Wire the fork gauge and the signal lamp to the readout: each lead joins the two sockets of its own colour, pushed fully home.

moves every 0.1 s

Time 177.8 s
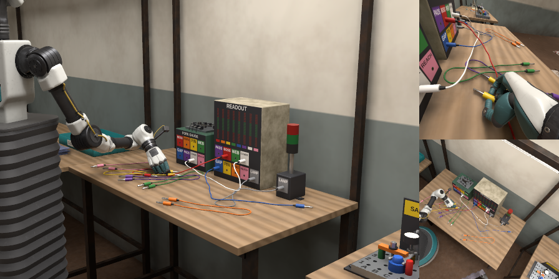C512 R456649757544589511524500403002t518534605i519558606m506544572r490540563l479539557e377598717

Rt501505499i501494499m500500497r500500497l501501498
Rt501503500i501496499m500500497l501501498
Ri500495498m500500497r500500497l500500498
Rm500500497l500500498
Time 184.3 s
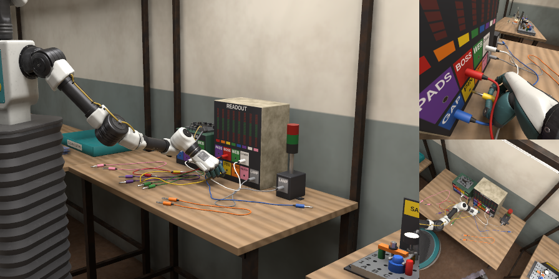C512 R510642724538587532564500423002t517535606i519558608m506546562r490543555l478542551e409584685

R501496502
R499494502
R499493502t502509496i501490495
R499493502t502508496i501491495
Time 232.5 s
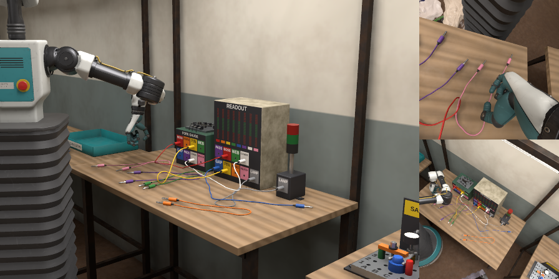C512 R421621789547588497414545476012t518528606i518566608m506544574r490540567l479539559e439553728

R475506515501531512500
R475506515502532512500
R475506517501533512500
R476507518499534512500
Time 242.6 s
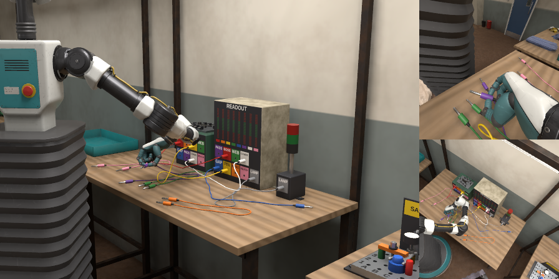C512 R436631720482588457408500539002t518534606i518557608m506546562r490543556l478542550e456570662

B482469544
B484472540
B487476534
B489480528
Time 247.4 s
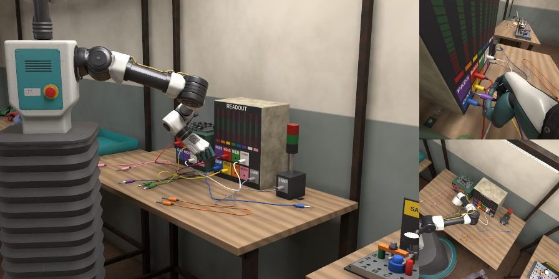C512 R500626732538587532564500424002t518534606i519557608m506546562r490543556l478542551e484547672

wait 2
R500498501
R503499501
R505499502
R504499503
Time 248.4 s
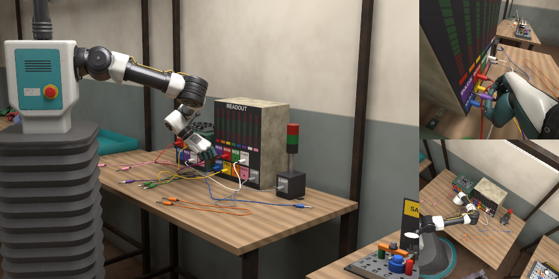C512 R502626733538587532564500423002t517534606i518556608m506546563r490543556l478542551e484547672

R500494503t502517490i503485490
R500494503t503518490i504484490
R500500500t503518490
R501502500
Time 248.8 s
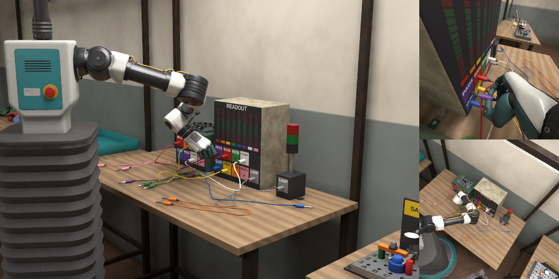C512 R502625733538587532564500423002t517534606i518556608m506546563r490543556l478542551e484546672

hold
hold
hold
hold
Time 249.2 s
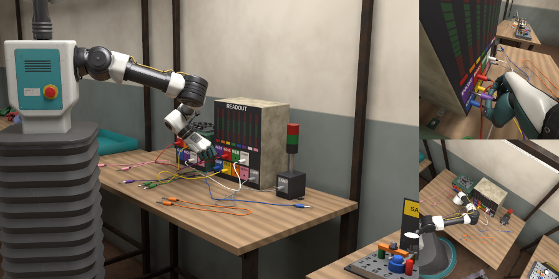C512 R502625733538587532564500423002t517534606i518556608m506546563r490543556l478542551e484547672

R499498499
R496498497
R496499497
hold
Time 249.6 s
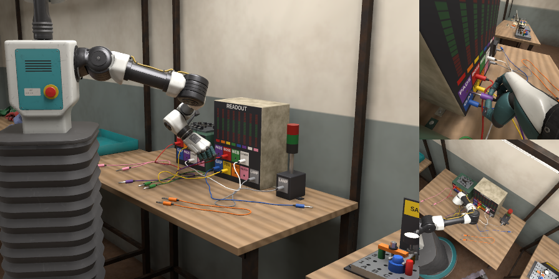C512 R501626732538587532564500423002t517534606i518556608m506546563r490543556l478542551e484546672

Rt502514493i503487493m500500499
Rt501510495i502491495l500501499
Rt501509496i502492496
R499498500
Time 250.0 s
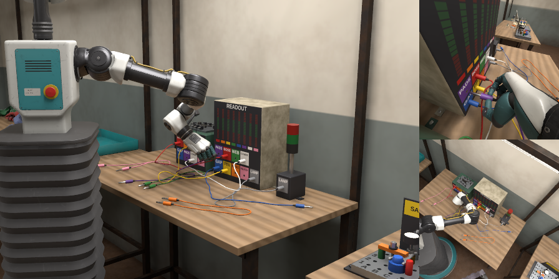C512 R501625732538587532564500423002t517534607i519556608m506546562r490543556l478542550e484546672

hold
Rt501510495i501491495m500500501l500499501
Rt502512494i501489494
R498496501502500498500t502511495i501491495
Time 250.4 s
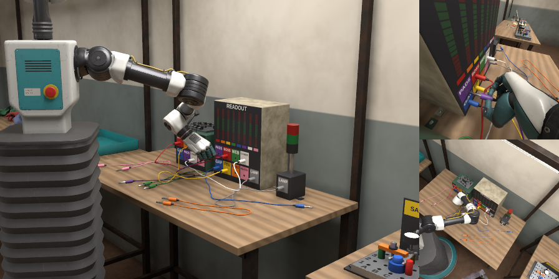C512 R501625732538587532564500423002t517534607i518556608m506546563r490543556l478542551e484545672

R497495503503500497500t501510495i501492495
R498494503503500497500
R500496503
R501498503
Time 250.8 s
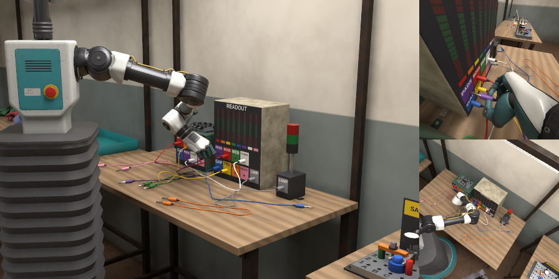C512 R501624734541584535564501423002t517534607i518557608m506546563r490543556l478542551e484545672

R502499503
R502498503
R502498503
R501498503
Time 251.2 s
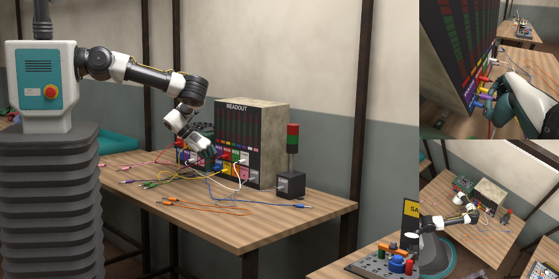C512 R502624735541584535564501423002t517534607i518557608m506546563r490543556l478542551e484546672

R501498503
hold
hold
R499498501
hold
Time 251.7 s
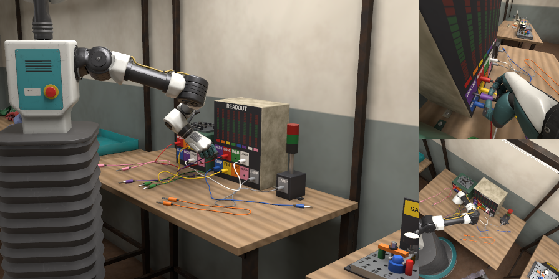C512 R503624735541584535564501423002t517534607i518557608m506546563r490543556l478542551e484547673

hold
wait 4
R499498501t502512494i502489494
R500498503t502515492i503487492
R501498504500501499500i503486492
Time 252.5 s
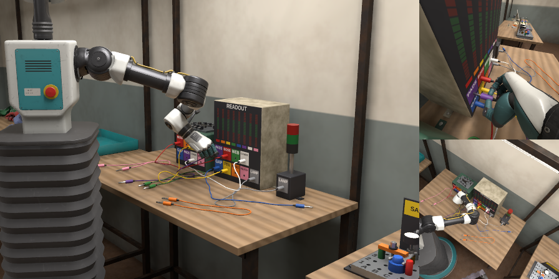C512 R503624736541584535564501423002t517534607i518557608m506546563r490543556l478542551e484547673

R503498506500502499500t502517491i503484490
R505498508500503499500t503519489i504482488
R507498511500503499500t504522486i505479485
R507499511500503500500t504524484i505477482
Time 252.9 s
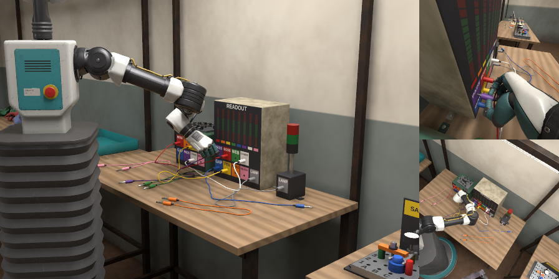C512 R505624738543584532560500420001t516535606i518557608m506546563r490543556l478542551e482552673

R508498511501502499500t505526482i506475480
R511498513501501499500t506527481i507474478
R511498513
R509498511i507473478
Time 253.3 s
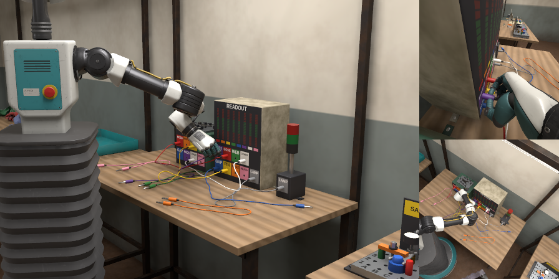C512 R507624740543584532558501419001t515536605i518558608m506546563r490543556l478542551e481555674

R509498511i507473479
R511498511
R510498511
hold
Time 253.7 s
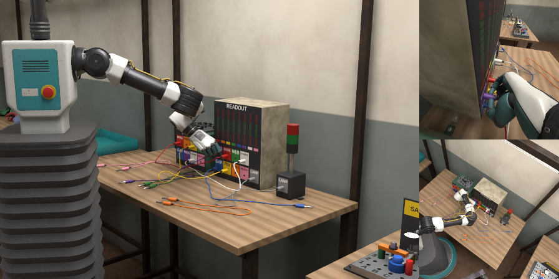C512 R507623741543584532558501419000t512538604i518559608m506546563r490543556l478542551e480557675

hold
hold
R504498504t506517491i504480488
R501498500t502504498i501494498
R500498500t500499500i500501500
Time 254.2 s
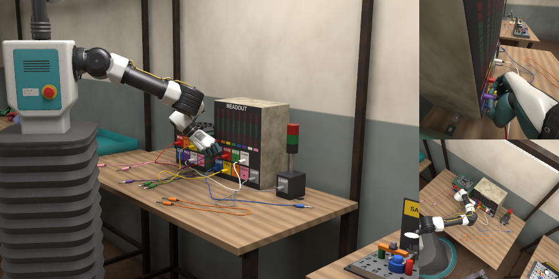C512 R508623741544584532559501419000t512537604i518559609m506546563r490543556l478542551e481555674

Rt499497500i499504500
Rt500494501i499507500m500500501r500499501l500500501
Rt503491502i499507499m500499505r500498504l501499504
Rt505493502i500504499m500498507r500499503l500499503
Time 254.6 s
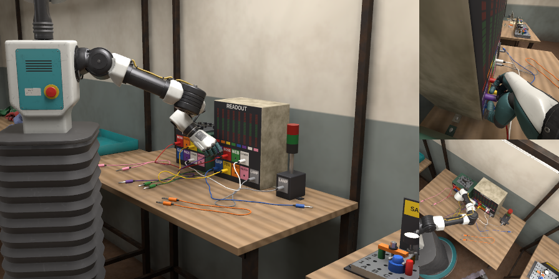C512 R508623741544584532559501419010t512530605i517566608m506545565r490542557l478541552e481554674

Rt504497501i500500499m500498508r500499506l501498505
Rm500500505l500500503
Rt501501500i500499500m500500502l500500503
R495493497500500499500m500500503r500500502l500500502
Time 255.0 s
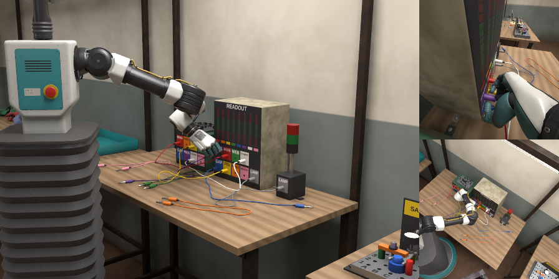C512 R508623741544584532559500419013t516527606i517567608m506544572r490541563l478540557e481554674

R488481490502500498500m500500503r500500502
R479471483503500496500t501500500
R472468478505500493500r500499501l501500501
R472472478505501493500r500499501
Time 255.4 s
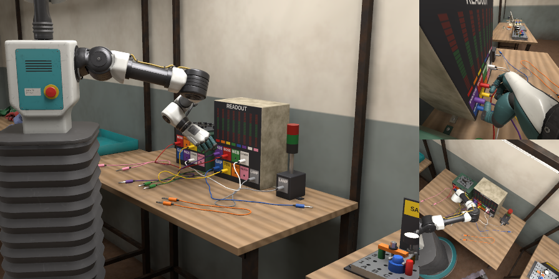C512 R501613735549579537559501420012t517528606i517567608m506543575r490541565l478540559e486538676

R477481483503501495500
R486489490501501497500l500499501
R494495495
R498498499500500500500
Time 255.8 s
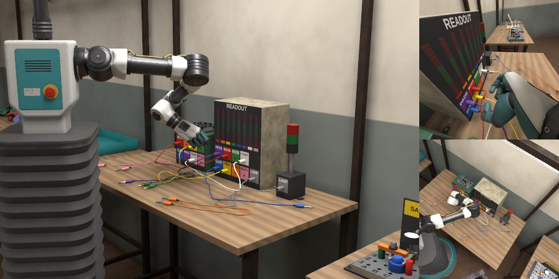C512 R495608730553575539559500419012t517528606i517567608m506543575r490540566l479539560e487528680

hold
hold
hold
R497499500500500501500
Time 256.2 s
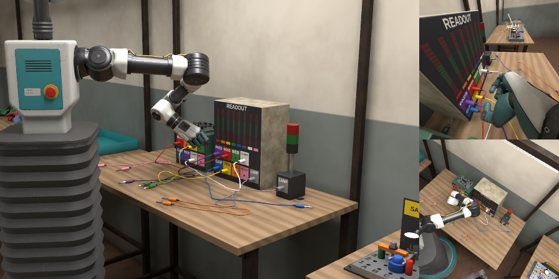C512 R495608730553576539559500419012t517528606i517567608m506543575r490540566l479539560e487528680

R495502499500501502500
R491505499500501504500
R488507498500502507500
R484509497501502509500
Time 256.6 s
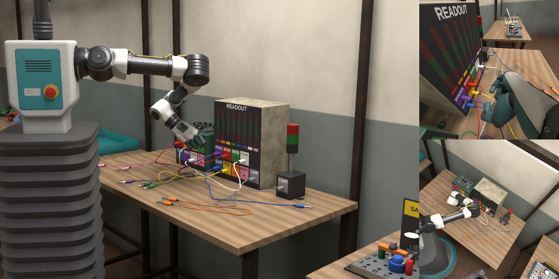C512 R491611729548579538557505418012t517528606i517567608m506543575r490540566l479539560e487529680

R480511496501503511500
R476512495500503513500
R473513495500504515500
R468513495501505517500
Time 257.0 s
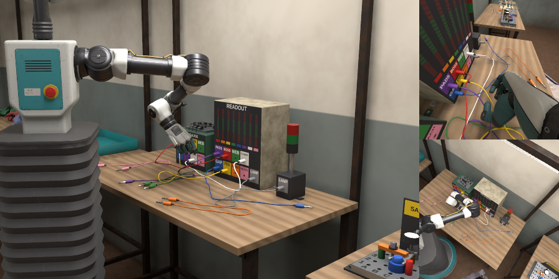C512 R482616727535586537552515416012t517528606i517567608m506543575r490540566l479539560e487528680

R464513495502507518500
R460511496501508520500
R456510496501509521500
R452507497502510522500
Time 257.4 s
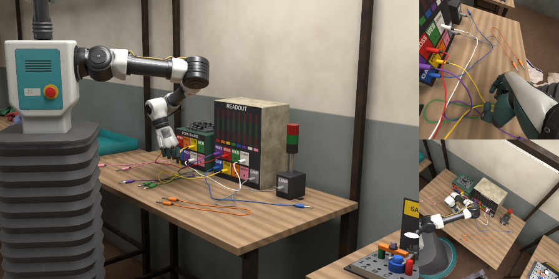C512 R463622724512593536533530410012t518528606i517567608m506543575r490540566l479539560e487531678

R449504499502512524500
R448499501502514525500
R446495503501516525500
R445491506501518526500
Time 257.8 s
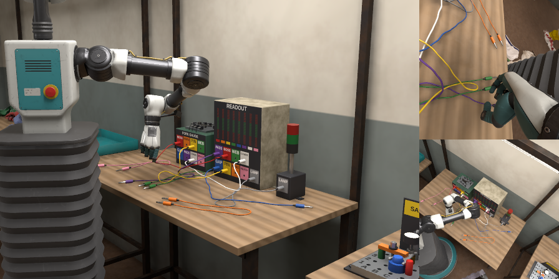C512 R440621724487591538500539408012t518528606i517567608m506543575r490540566l479539560e487531678

R445487510501519526500
R448481513500521526500e500506496
R450477517500523526500e500502498
R455474521498525525500e500500498
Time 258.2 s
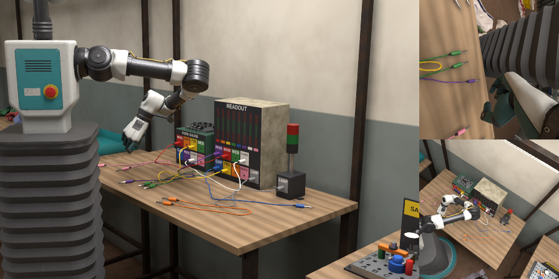C512 R419613730468583546458531415012t518528606i517567608m506543575r490540566l479539560e486534676

R460472525497526525500e500506495
R467470529496527525500e499507495
R474469532495529524500e499507494
R481470533493530523500e499509493
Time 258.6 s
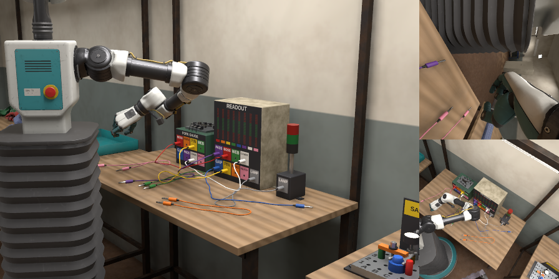C512 R406600742461574555421503439012t518528606i517567608m506543575r490540566l479539560e486535675

R488473534491530521500e499509493
R495476535490531521500e499510493
R502480536489531520500e499510493
R508485534487530518500e499509493
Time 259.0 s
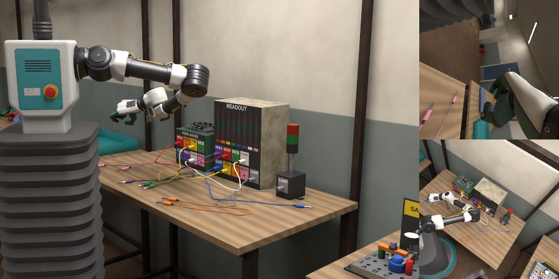C512 R406590756465572560406470481012t518528606i517567608m506543575r490540566l479539560e486537673

R513491532485530517500e499509494
R516496529484529516500e499508494
R519502525483528515500e499508494
R521507520482527514500e499508493
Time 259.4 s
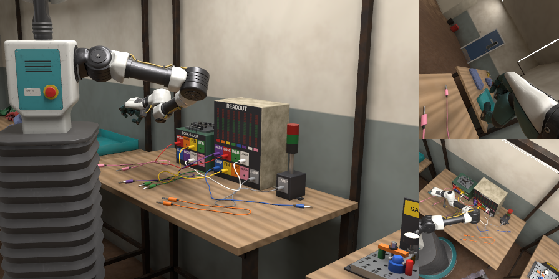C512 R414589767471579554418450528012t518528606i517567608m506543575r490540566l479539560e486540672

R521512516481526514500
R521515512480524513500
R519519507480523511500
R517520503480521510500
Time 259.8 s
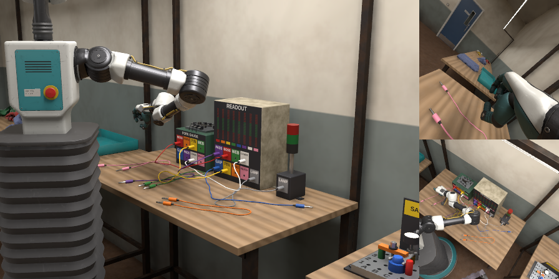C512 R423597771471587540444451567012t518528606i517567608m506543575r490540566l479539560e485543670

R515521499481519510500
R513522496481517509500e499504496
R510521494481515508500e498504496
R506520491482513508500e499503497
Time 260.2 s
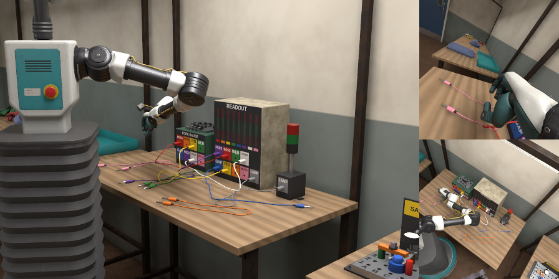C512 R428605769467591524465465587012t518528606i517567608m506543575r490540566l479539560e485544668

R505519490483512507500e499502498
R504518489484511506500
R502515489486509506500
R501514489487507505500
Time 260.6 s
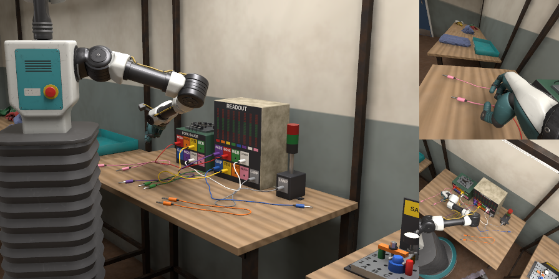C512 R430613763460591509483483597012t518528606i517567608m506543575r490540566l479539560e485546667

R499511490489506504500
R499508491491505503500
R499507493492504503500
R499505495494503502500
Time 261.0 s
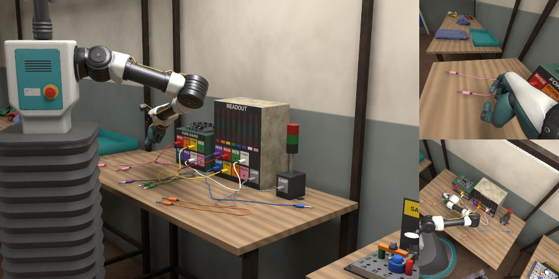C512 R430618759455589498492498600012t518528606i517567608m506543575r490540566l479539560e484546666

R498502497496502501500
R498500498
hold
hold
hold
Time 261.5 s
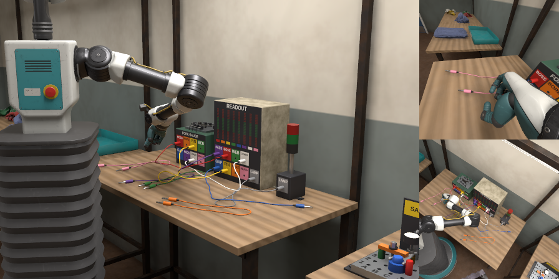C512 R430618758454589497493500600012t518528606i517567608m506543575r490540566l479539560e484546666

B502502497
B511508487
B523517472
B534525458
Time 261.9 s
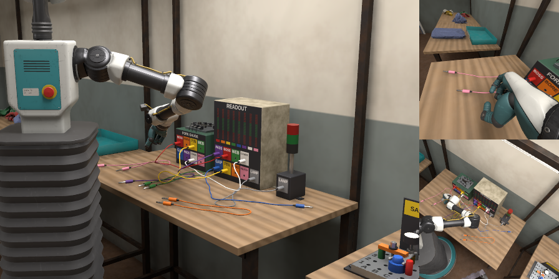C512 R431618757454589498495500600012t518528606i517567608m506543575r490540566l479539560e481547665

B540530450
B542531448
B539528453
B531523462
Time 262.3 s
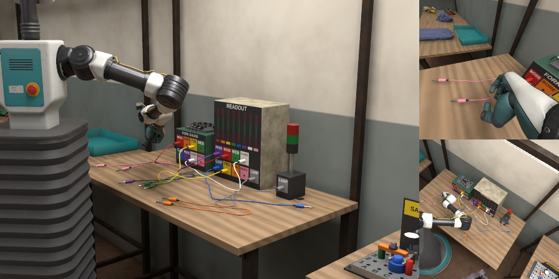C512 R428618765455589505512500599012t518528606i517567608m506543575r490540566l479539560e466547664

B519514475
B506505491
hold
hold
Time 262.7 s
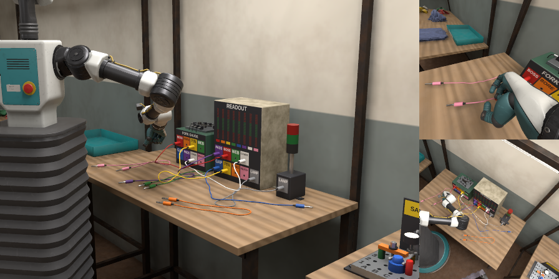C512 R430619766455589507516500599012t518528606i517567608m506543575r490540566l479539560e462546664

hold
hold
hold
hold
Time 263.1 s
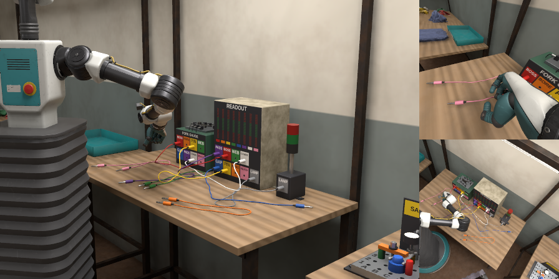C512 R430618765455589507516500599012t518528606i517567608m506543575r490540566l479539560e462547664

hold
hold
hold
R496503501500496500500
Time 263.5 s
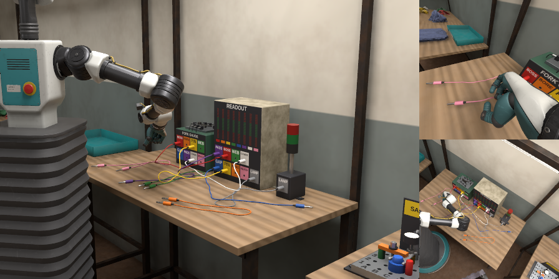C512 R430618765455589507516500599012t518528606i517567608m506543575r490540566l479539560e462546664

R491507503500491499500
R485511504500485500500
R481514505500481500500
R477519506500477500500
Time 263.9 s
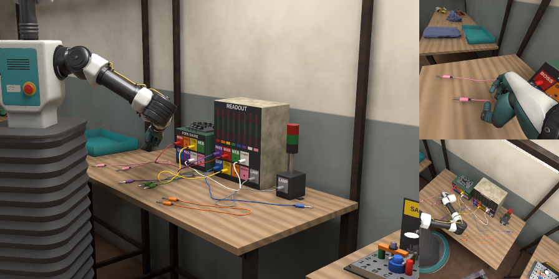C512 R425623766454589499497500600012t518528606i517567608m506543575r490540566l479539560e453566663

R474523506500475499500
R474526505500478499500
R477526504500484500500
R483520502500491500500
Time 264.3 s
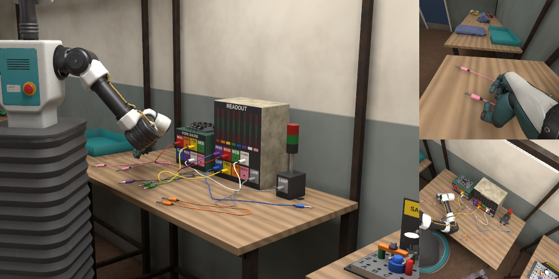C512 R415634768457589485467500595012t518528606i517567608m506543575r490540566l479539560e436587673

R489513501
R495507500
hold
hold
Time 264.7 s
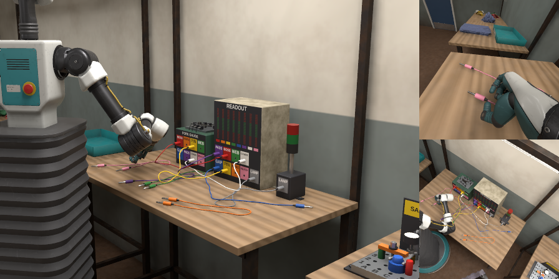C512 R412638768457589484464500593012t518528606i517567608m506543575r490540566l479539560e431591675

R499499500
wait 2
R493506500500502499500
R488514500500503499500
R485518500500504500500
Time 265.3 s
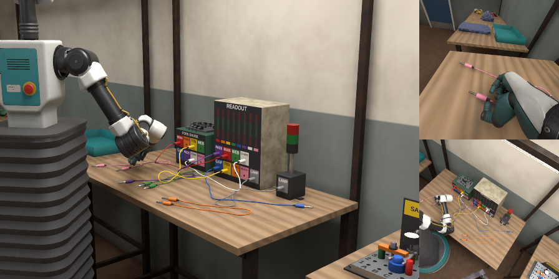C512 R410641768457589485467500594012t518528606i517567608m506543575r490540566l479539560e427594674

R487518501500503500500
R491516500500502500500
R496511500
R499506500
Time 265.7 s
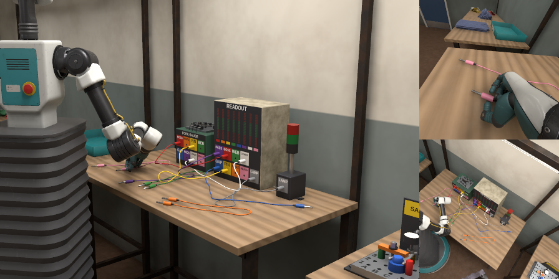C512 R407648768457589486470500595012t518528606i517567608m506543575r490540566l479539560e421597674

hold
hold
hold
Rt500505500i501495500
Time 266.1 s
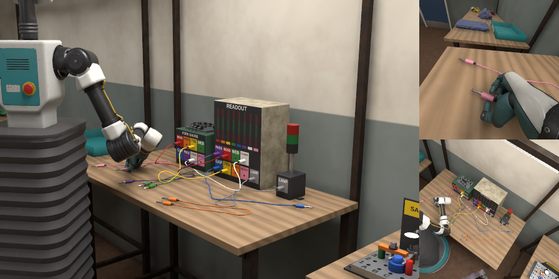C512 R407648768457589486470500595012t518528606i517566607m506543575r490540566l479539560e421597674

R500500501
Ri500495500
R500499500i500495500
R500499500
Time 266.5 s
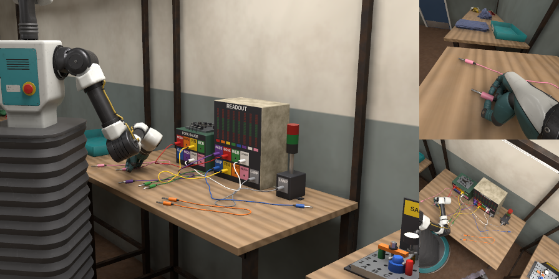C512 R407648768457589486470500595004t518533606i518560607m506543575r490540566l479539560e421597674

Rt499502500i500495500
Rt499500499i500498499m500500499l500500499
Rt500505497i501495497m500500497r500501498l501501498
Rt501510495i502491494r500500497l501500497
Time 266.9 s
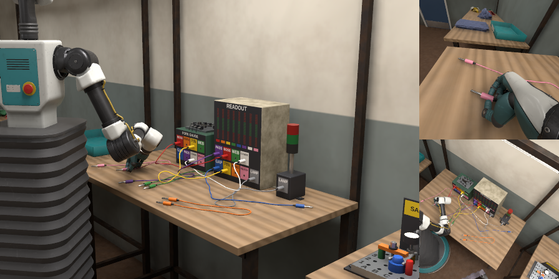C512 R407648768457589486470500595003t518533606i518558607m506543573r490540565l479539559e421597674

Rt501508496i502492495m500500497r500500497l501500497
Rt501505498i501494498m500500497r500500497l501500497
Rt500504499i500495499m500500497r500500497
R499497500t500505498i500494498m500500497r500500497l500500498
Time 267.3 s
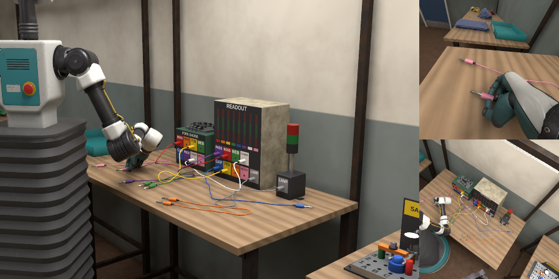C512 R407648768457589486470500595001t518534605i519558607m506544570r490540562l479539556e421597674

R500487500500502500500t500506498i501493497m500500497r500500497l500500498
R503476499500507500500t501507497i502492496m500500497l500500498
R510471495500517500500m500500497r499501498l500501498
R515473491500526500500m500500497
